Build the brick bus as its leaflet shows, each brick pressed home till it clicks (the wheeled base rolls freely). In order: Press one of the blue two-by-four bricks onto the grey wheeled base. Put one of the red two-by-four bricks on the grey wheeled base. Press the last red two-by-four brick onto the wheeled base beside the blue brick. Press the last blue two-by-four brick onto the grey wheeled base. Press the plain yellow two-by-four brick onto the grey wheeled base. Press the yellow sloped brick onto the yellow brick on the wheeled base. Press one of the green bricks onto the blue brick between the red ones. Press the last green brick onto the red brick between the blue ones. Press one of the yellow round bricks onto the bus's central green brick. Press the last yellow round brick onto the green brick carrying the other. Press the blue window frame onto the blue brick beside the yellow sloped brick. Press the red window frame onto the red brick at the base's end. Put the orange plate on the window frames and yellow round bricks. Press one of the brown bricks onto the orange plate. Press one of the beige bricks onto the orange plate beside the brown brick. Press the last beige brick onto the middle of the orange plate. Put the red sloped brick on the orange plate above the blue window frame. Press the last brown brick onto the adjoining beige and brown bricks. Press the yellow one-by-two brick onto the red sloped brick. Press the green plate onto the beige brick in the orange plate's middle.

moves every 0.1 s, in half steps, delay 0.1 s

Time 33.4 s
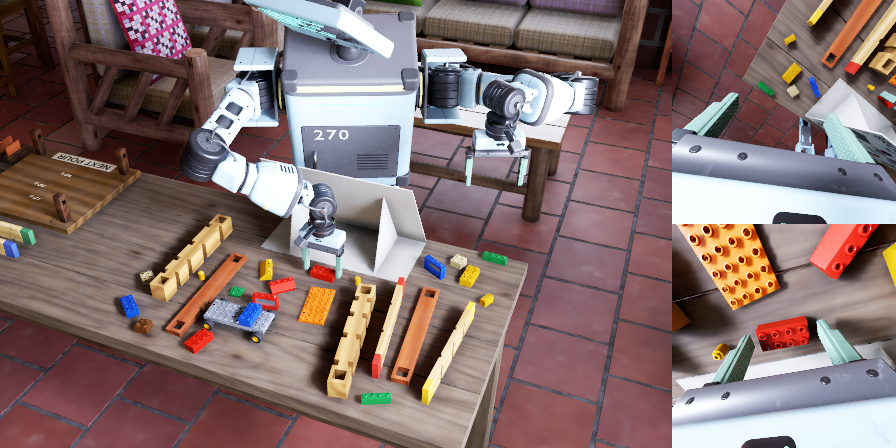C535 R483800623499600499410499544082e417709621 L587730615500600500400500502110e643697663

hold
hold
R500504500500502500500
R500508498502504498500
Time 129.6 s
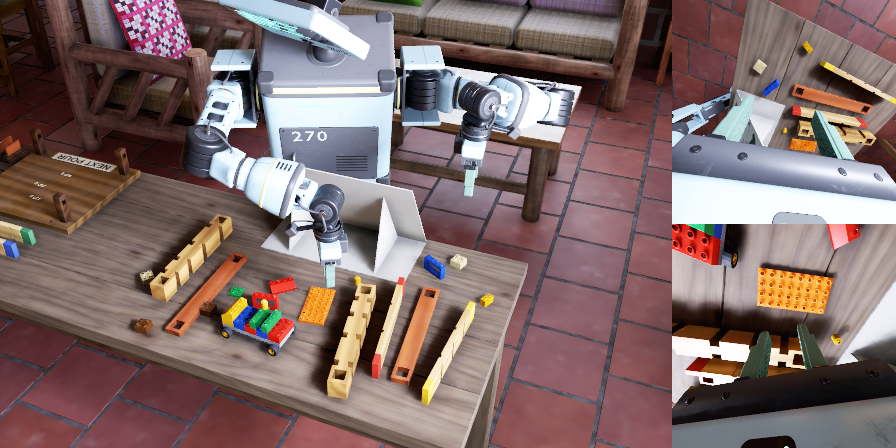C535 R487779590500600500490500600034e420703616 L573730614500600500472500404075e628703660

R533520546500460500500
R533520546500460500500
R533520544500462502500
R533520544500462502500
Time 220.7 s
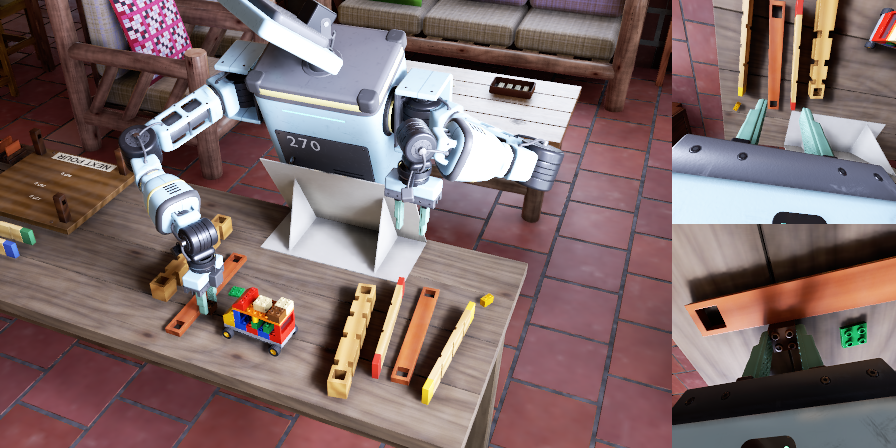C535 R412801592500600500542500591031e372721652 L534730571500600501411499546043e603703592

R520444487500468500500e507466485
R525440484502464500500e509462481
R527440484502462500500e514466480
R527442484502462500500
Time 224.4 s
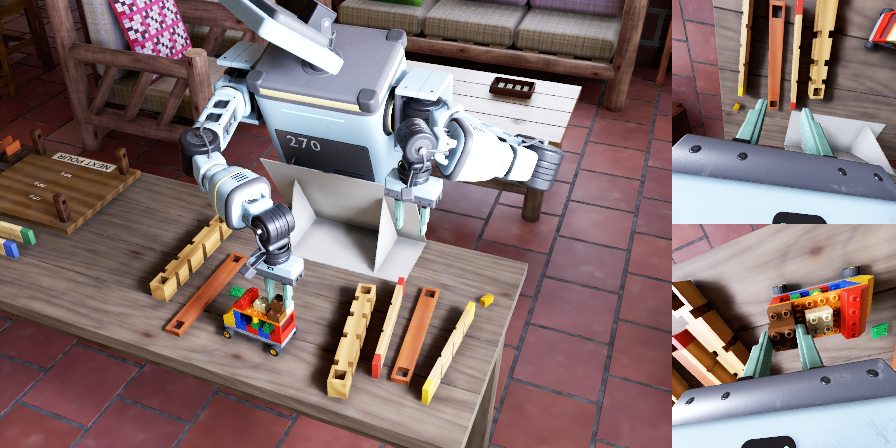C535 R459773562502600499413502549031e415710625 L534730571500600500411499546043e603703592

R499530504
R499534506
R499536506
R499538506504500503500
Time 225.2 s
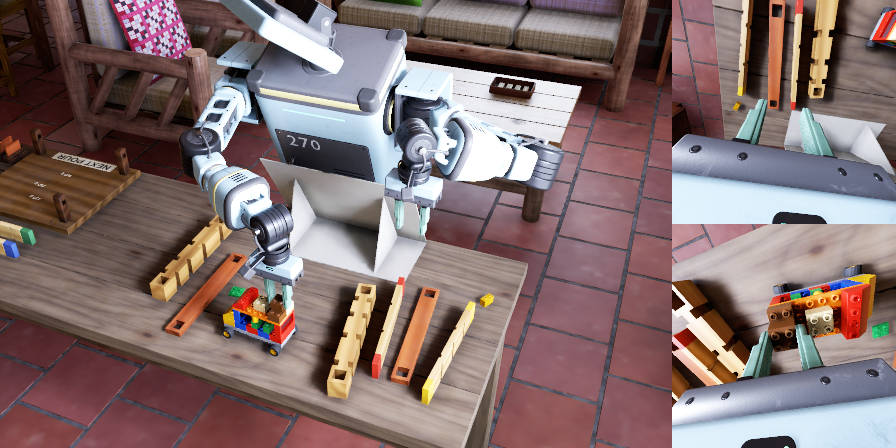C535 R459773562503600499413503549031e415710625 L534730571500600501411499546043e603703592

hold
hold
hold
hold
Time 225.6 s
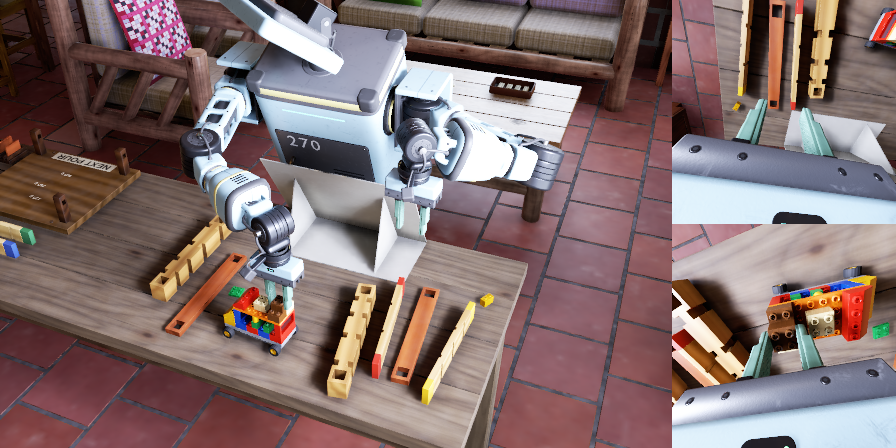C535 R459774563502600499413502549031e415711625 L534730571500600500411499546043e603703592

hold
hold
hold
R499534504
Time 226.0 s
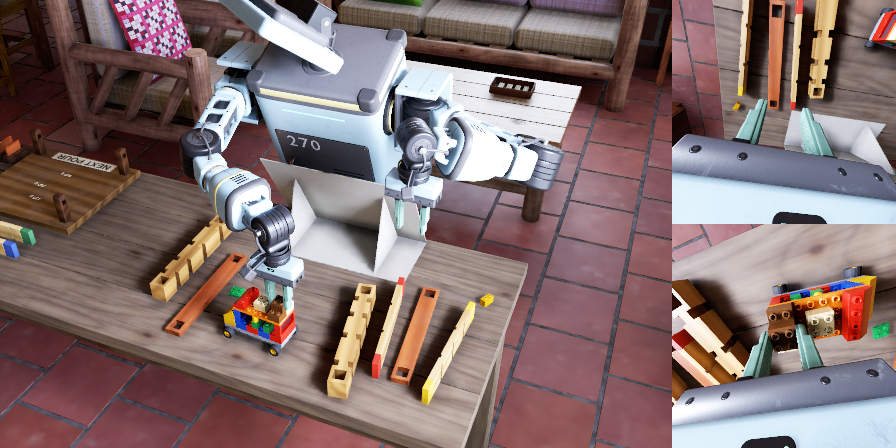C535 R459774563502600499413502549031e415711625 L534730571500600500411499546043e603703592

R499540506
hold
hold
hold
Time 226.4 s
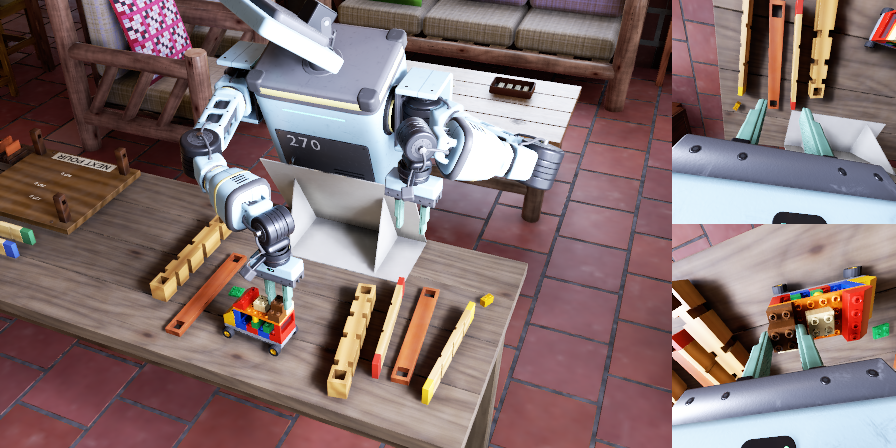C535 R459774563502600499413502549031e415711625 L534730572500600500411499546043e603703592

hold
R500522502
R498506500500500500511
R500502500
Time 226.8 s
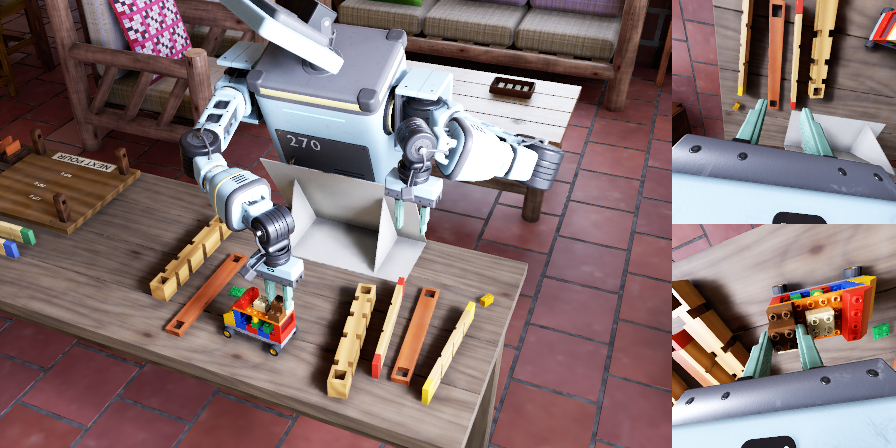C535 R459774563502600499413502549031e415711625 L534730571500600500411499546043e603703592

R500500500
hold
R500498500 L502504502500500500491
R500494500 L510514504500502500500
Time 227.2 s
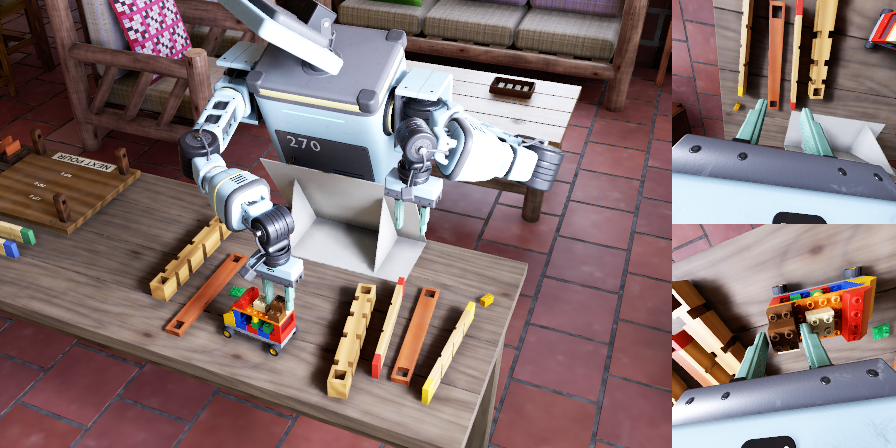C535 R459774563502600499413502549042e414711625 L534729571499600500411499546043e603703592

R500484500 L521526508500504500500
R498470502 L536544514500508500500
R495462505 L549560521500510500500
R483458517e471470505 L561574525500514500500
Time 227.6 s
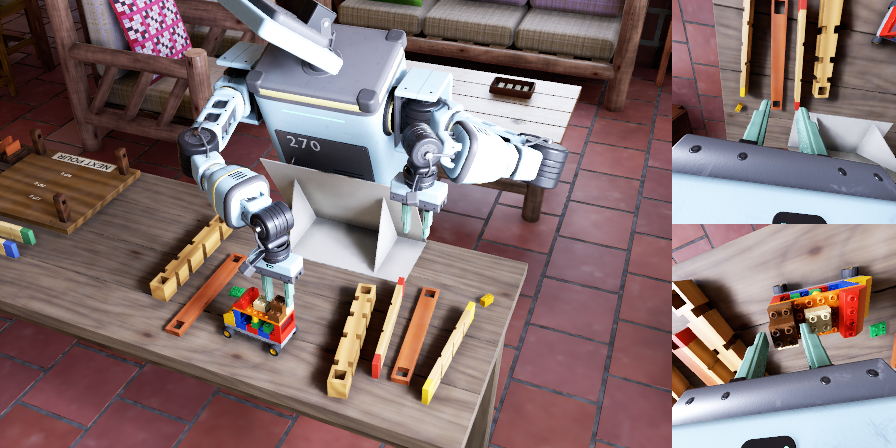C535 R459770563502600499413503549042e414709625 L539735573499600500413499549034e608704597

R469458529 L568580528500516500500
R450460546 L570584530500516500500
R435464562 L570584530500514500500
R425468570502500500500 L570584530500514498500
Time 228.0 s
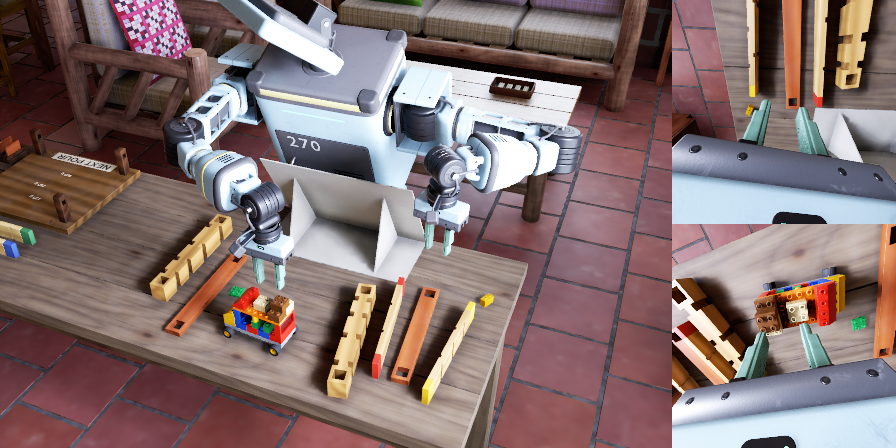C535 R455762567502600498413503549042e403703628 L551749578499600500418499557034e621704614

R420468574e408476553 L570582530500514498500e530482576
R420470574e411474560 L570582528500516500500e524484571
R420470576 L570584528500516500500
R420470576502500502500 L572584531500514500500
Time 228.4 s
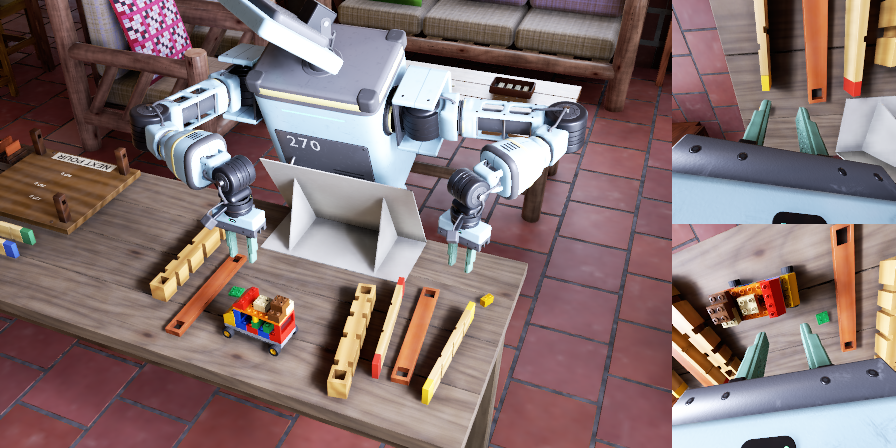C535 R437754584502600498413502549042e383698640 L568769585500600501426499567034e628700631

R420468576 L568580528498514500500
R420468576 L565576525500514500500
R420468574504500501500e439484583 L557568524500512500500
R419468573e444484590 L542550517500508500500
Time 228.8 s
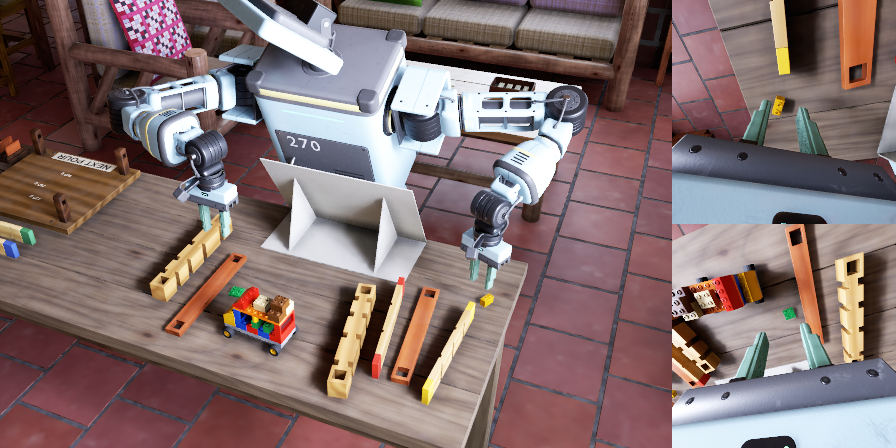C535 R420747601501600498413502549042e367696656 L582787591499600501433499575034e630695639

R420468574e450490593 L527532511500506498500
R420468576e455496598 L513518504
R420468576e463498599 L504512503
R418466575502502502500e468498604
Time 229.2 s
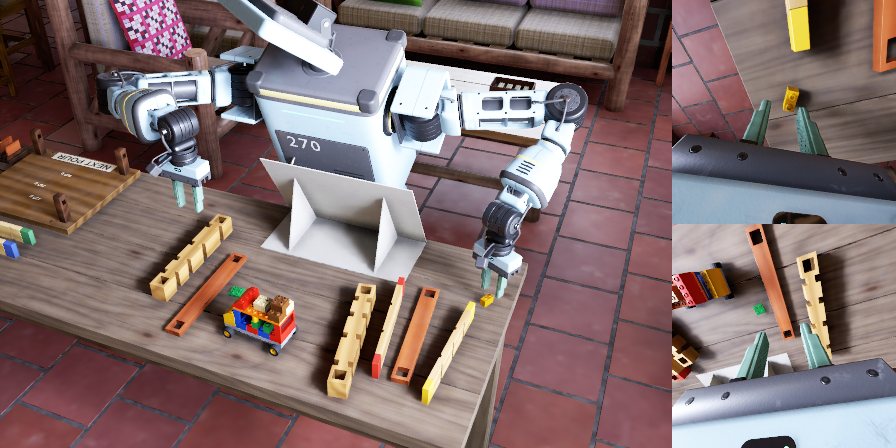C535 R404740617501600499413501548042e356694676 L589795594500600501437499578034e630694640

R420468574e477502600
R428470567
R435472560
R451482547 L500502500
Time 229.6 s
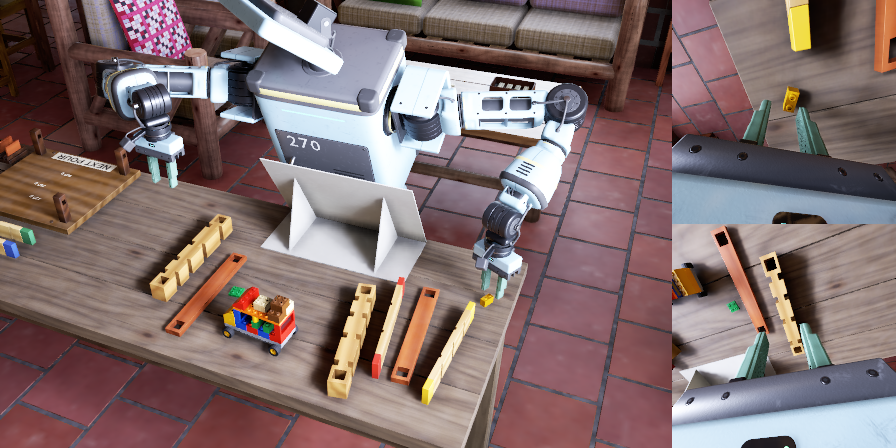C535 R387733633500600499413501549042e351694698 L589795594500600501437500578034e630694640

R466488533
R483494515502500500500
hold
hold
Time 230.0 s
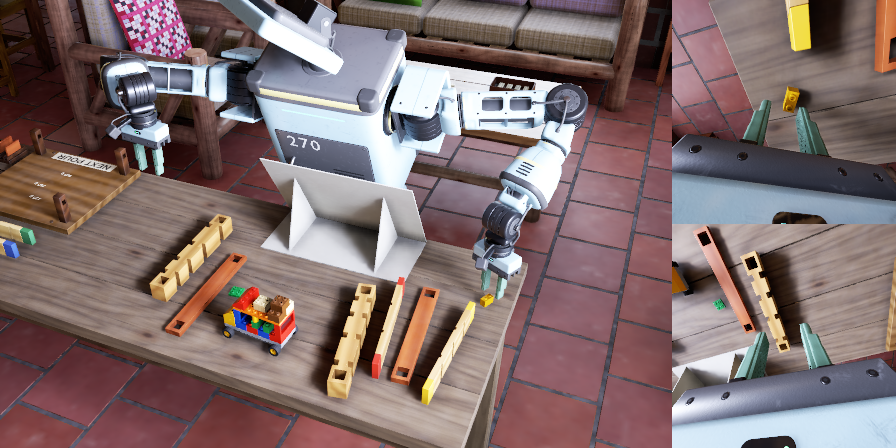C535 R379730640500600499413500549042e350695708 L589795594500600501437500578034e630695640

hold
R500500500 L493506503
L487514506498498502500
L487526506
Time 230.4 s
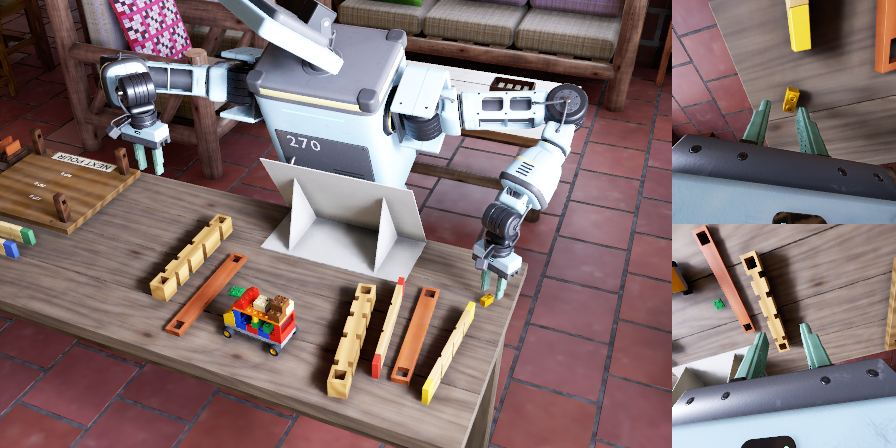C535 R380730640500600500413500549042e350695708 L589796594500600501437500578034e630695639

L491534503e499518484
L496530501
L500522500
L502512500
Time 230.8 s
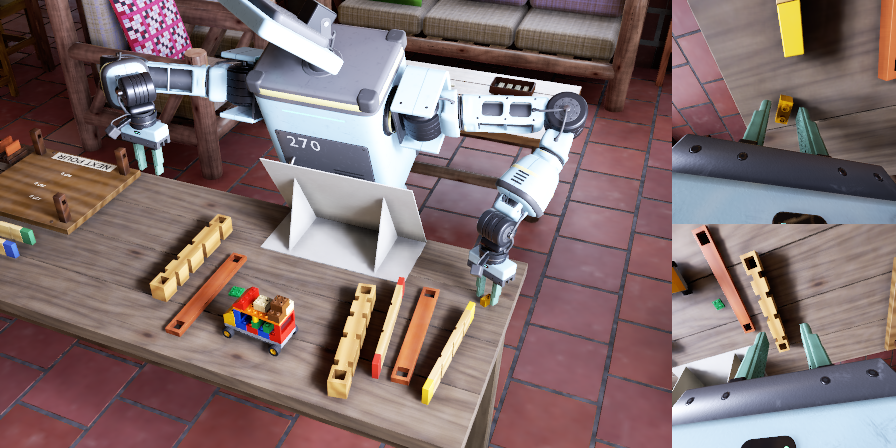C535 R379730640500600500413500549042e350695708 L587802595500600500436500577034e629698636

L500504500
hold
L500500500500500500466
L500500500
hold
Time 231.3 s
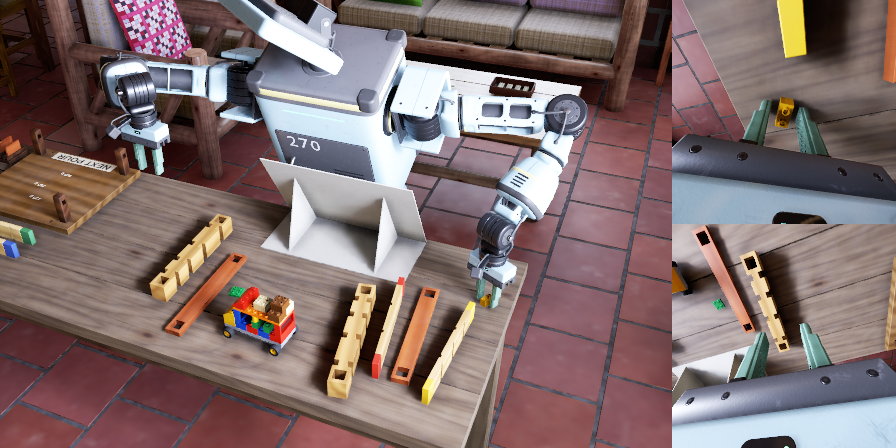C535 R379730640500600500413500549042e350695708 L587803595500600500436500577033e629698635

hold
hold
L498494500
L494484499
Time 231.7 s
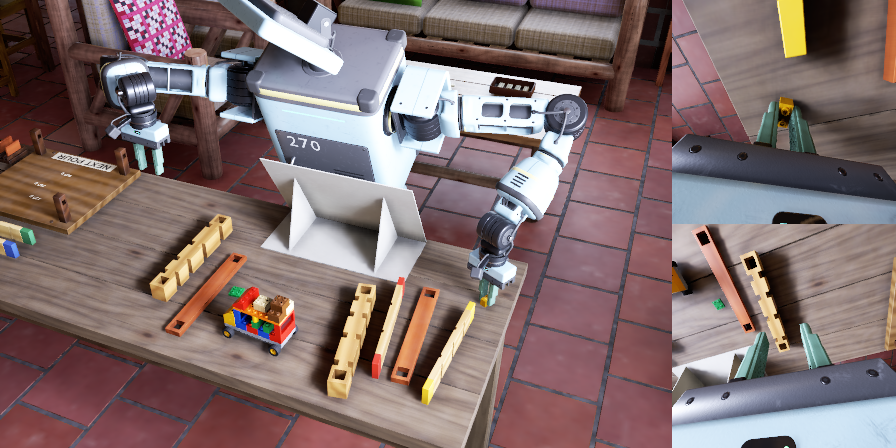C535 R380730640500600500413500549042e350695708 L587803595500600500436500577015e629698635

L480470497500498500500
L464456496
L446442493500496500500
L431434490500494500500
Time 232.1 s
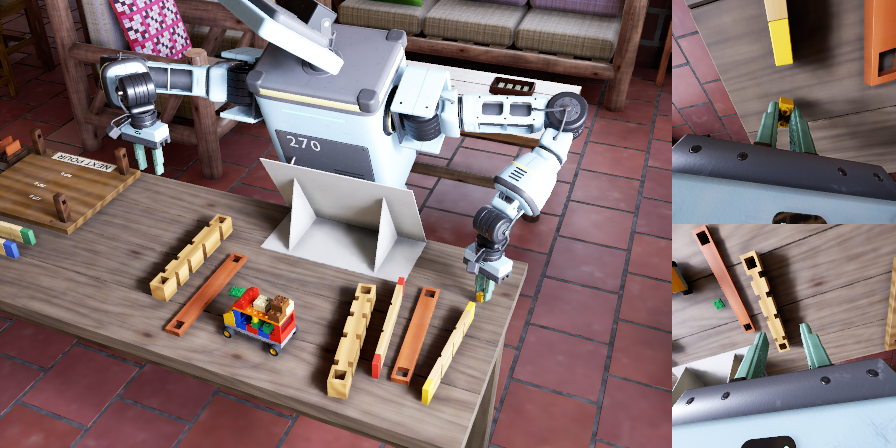C535 R380730640500600500413500549042e350695708 L583797594500600500436500576015e629697636

L419432486500492500500
L413430485502492500500
L413430487502492500500
L413430487500494500500
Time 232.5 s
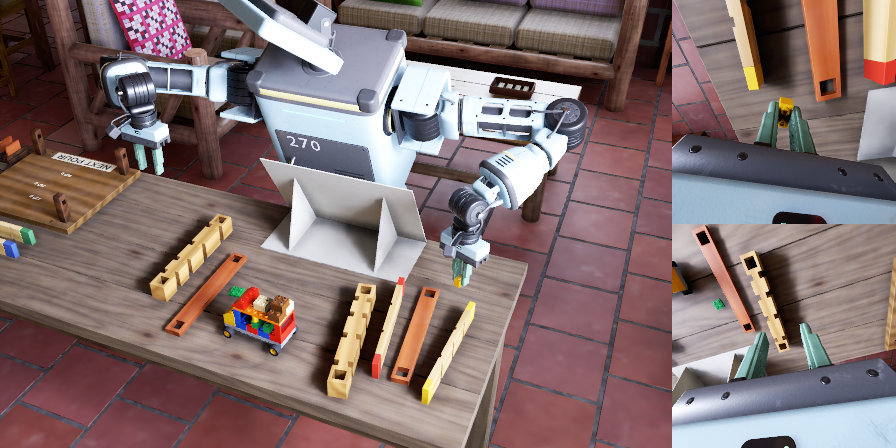C535 R380730640500600500413500549042e350695708 L566783591500600500431500573015e628700629

L413430487500494500500
L411432487500492500500
L409438486500492500500
L407448484500492500500e430516401
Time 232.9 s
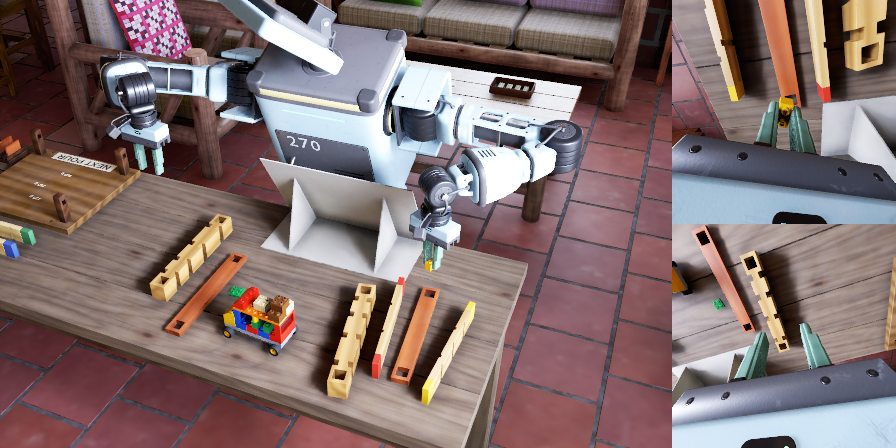C535 R380730640500600500413500549042e350695707 L547767589500600499428500569015e620706613

L401464483502492500500
L397480484502494500500
L393494484500494502500
L389504483500492502500
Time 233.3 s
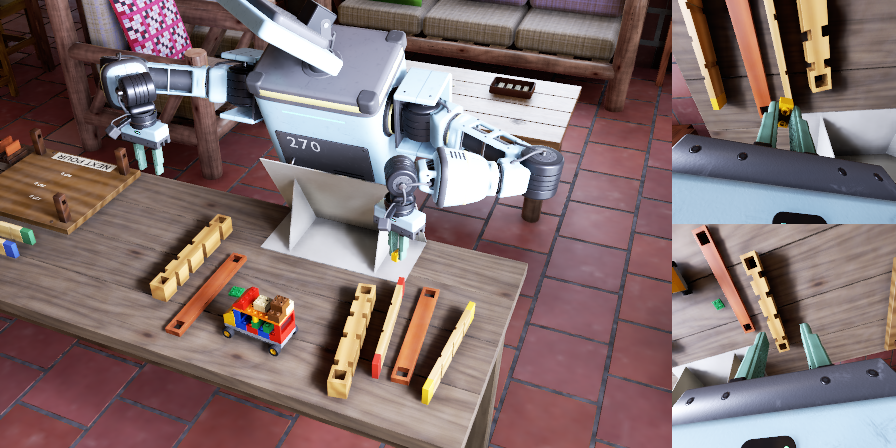C535 R380730640500600500413500549042e350696707 L529759586500600500424500565015e603710592

L387506483500492500500
L387508483500494500500
L387506483500494502500e389506459
L389506483500492502500e394502468
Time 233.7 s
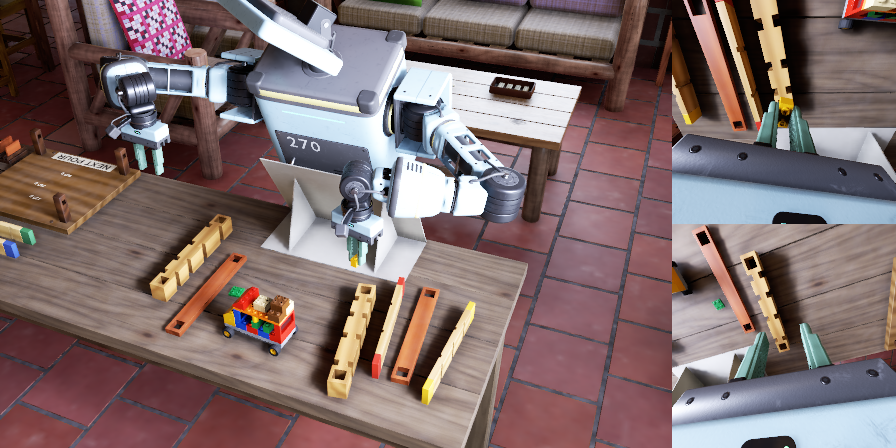C535 R379730640500600500413500549042e350696707 L503760582501600500421500561015e579713578

L389506483498492502500
L389508483498492500500
L387506483500494502500
L389510483500494502500
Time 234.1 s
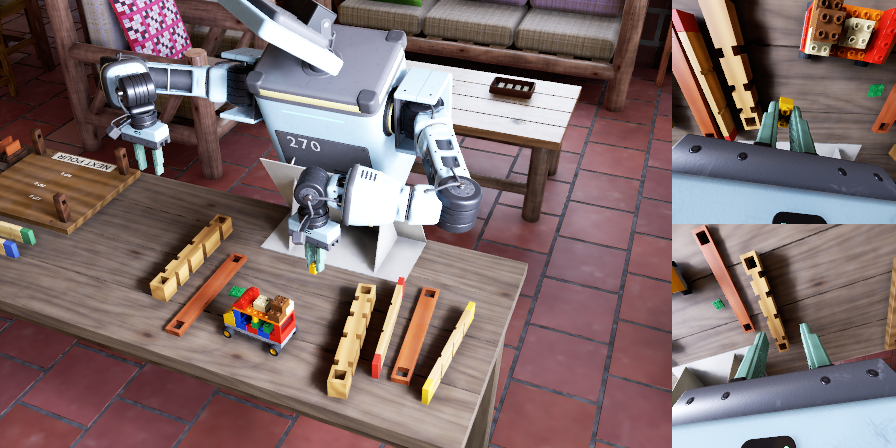C535 R380730640500600500413500549042e350696707 L479762578501600500417501556015e555714572

L392518481500492502500
L396524482498492502500
L407532484500494502500e414504518
L423532487500496502500
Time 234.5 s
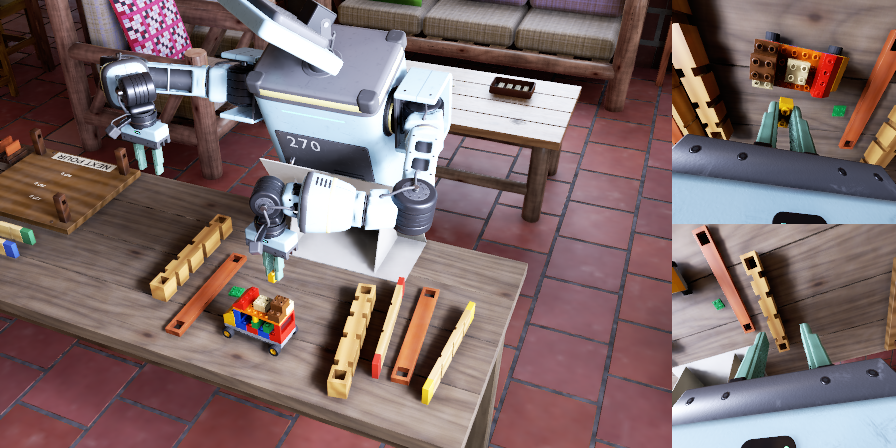C535 R380730640500600500413500549042e350696707 L455765575500600500414500551015e532716574

R500500500 L445526489498496502500
L467520492
L485512493
L496508497500500500500
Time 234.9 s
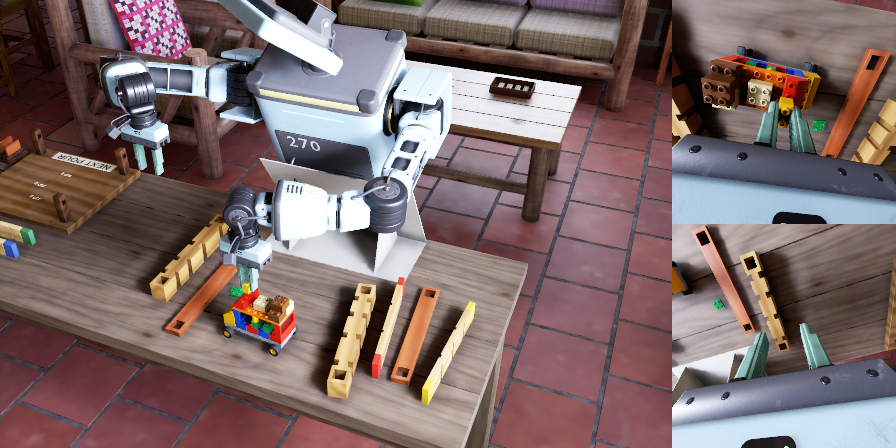C535 R379730640500600500413500549042e350696707 L443771573500600499413500549015e519717578

hold
L500502500
hold
hold
L502504502500498500500
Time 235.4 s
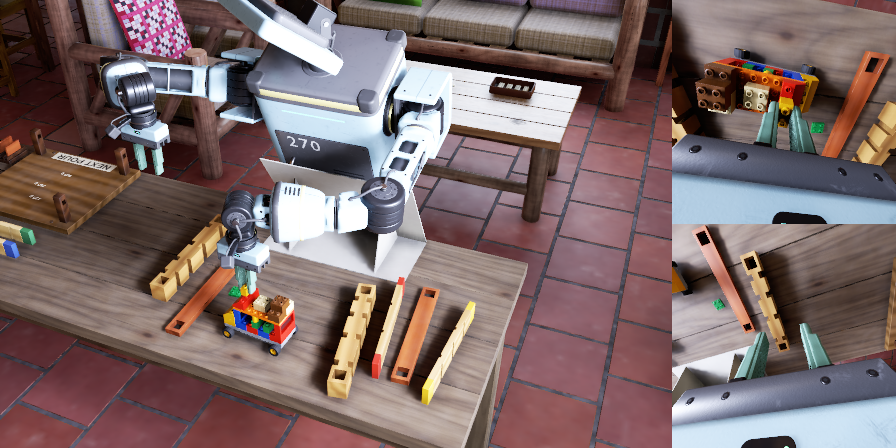C535 R379730640500600500413500549042e350696707 L442772573500600499413500549015e519718578

L501508504500496500500
L499508504
L500506500
L498506498
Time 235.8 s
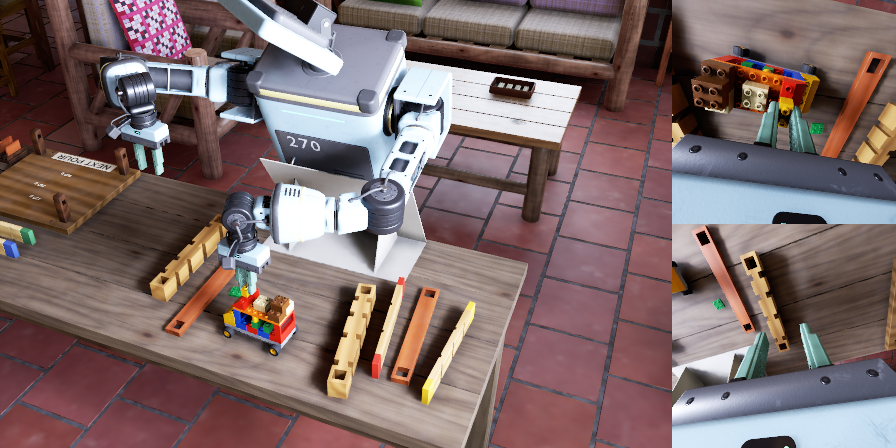C535 R379730640500600500413500549042e350696707 L442773573500600499412500547015e519718578

L501508496
L500510498
L502510500500500498500
L502516500
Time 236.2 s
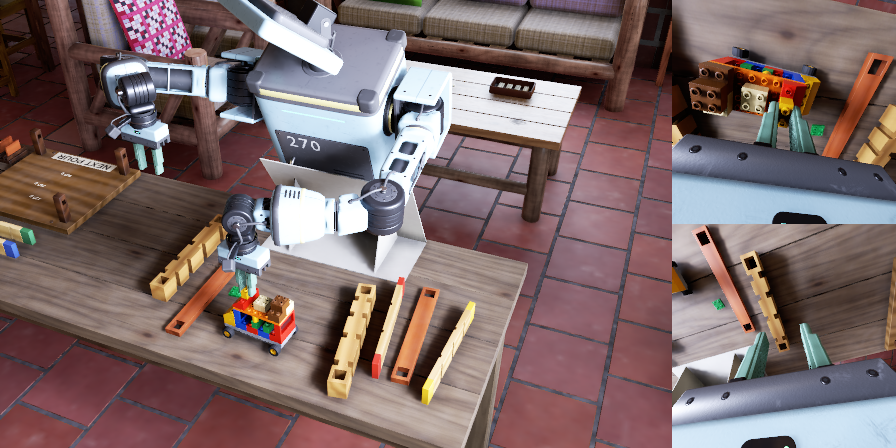C535 R379730640500600500413500549042e350695707 L442774573500600499412500547015e519719578

L502518500
L502518500
L502520500502500498500
L504522501
